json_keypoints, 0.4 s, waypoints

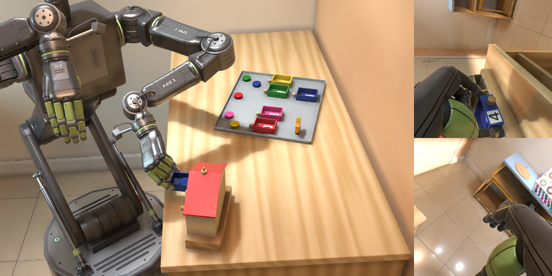R 473 -162 360, -1 0 -100, 94 -34 -1, 96, tips 15 -12 123, 21 106 124, 4 106 125, -13 107 122, -28 104 102. L 500 46 88, 47 45 -76, -70 72 -1, 29, tips 15 -16 124, 15 -75 125, 7 -44 63, -10 -42 56, -22 -42 51. Base. Camera 1395 -447 1000, -66 45 -61, 59 81 -4
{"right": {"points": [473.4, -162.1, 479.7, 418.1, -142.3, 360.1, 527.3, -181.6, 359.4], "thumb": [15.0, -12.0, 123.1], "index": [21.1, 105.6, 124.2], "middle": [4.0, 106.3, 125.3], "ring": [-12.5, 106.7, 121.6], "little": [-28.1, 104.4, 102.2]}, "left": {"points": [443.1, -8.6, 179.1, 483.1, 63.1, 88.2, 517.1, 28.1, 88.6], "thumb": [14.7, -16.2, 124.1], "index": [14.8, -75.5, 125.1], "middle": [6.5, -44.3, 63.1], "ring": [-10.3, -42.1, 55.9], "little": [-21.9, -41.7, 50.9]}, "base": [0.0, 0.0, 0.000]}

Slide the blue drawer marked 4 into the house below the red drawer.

{"right": {"points": [473.4, -162.2, 479.7, 418.2, -142.5, 360.0, 527.4, -181.8, 359.4]}, "left": {"points": [446.1, -5.1, 179.0, 491.3, 61.3, 88.2, 514.9, 37.0, 88.5], "thumb": [16.6, -40.4, 119.0], "index": [17.5, -53.4, 120.0], "middle": [6.5, -44.3, 63.0], "ring": [-10.6, -42.4, 55.7], "little": [-21.4, -41.7, 50.7]}, "base": [-0.4, 0.4, 0.000]}
